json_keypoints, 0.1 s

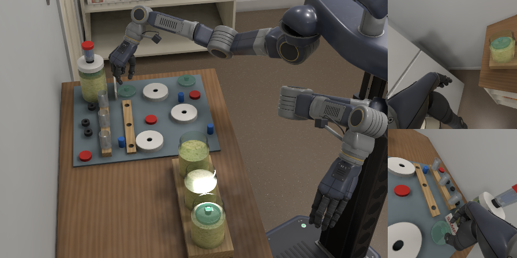R 452 -676 934, 0 1 -100, 98 22 0, 14, tips 15 26 124, 15 68 125, 7 43 74, -10 40 66, -21 39 60. L 355 237 1083, 0 0 -100, -94 -34 0, 96, tips 15 12 123, 21 -106 124, 4 -106 125, -13 -107 122, -28 -104 102. Base. Camera 1108 816 2158, -40 -62 -67, -84 54 0
{"right": {"points": [451.8, -676.8, 1053.7, 435.4, -679.9, 933.7, 469.0, -672.4, 933.8], "thumb": [14.9, 26.1, 123.9], "index": [14.7, 68.1, 125.3], "middle": [6.6, 43.0, 74.2], "ring": [-9.9, 40.2, 65.9], "little": [-21.1, 39.1, 59.6]}, "left": {"points": [356.0, 236.3, 1203.5, 300.9, 217.1, 1083.6, 409.9, 256.6, 1083.3], "thumb": [15.1, 12.0, 123.1], "index": [21.1, -105.7, 124.2], "middle": [4.0, -106.2, 125.3], "ring": [-12.5, -106.9, 121.5], "little": [-28.1, -104.4, 102.2]}, "base": [0.0, 0.0, 0.000]}

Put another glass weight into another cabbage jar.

{"right": {"points": [452.7, -676.9, 1048.5, 435.7, -680.8, 928.5, 469.2, -673.3, 928.4], "thumb": [14.7, 26.0, 123.9], "index": [14.5, 67.9, 125.2], "middle": [6.6, 43.2, 74.4], "ring": [-9.9, 40.3, 65.8], "little": [-21.7, 39.4, 59.2]}, "left": {"points": [355.7, 236.6, 1203.5, 300.7, 217.4, 1083.7, 409.7, 257.0, 1083.4]}}
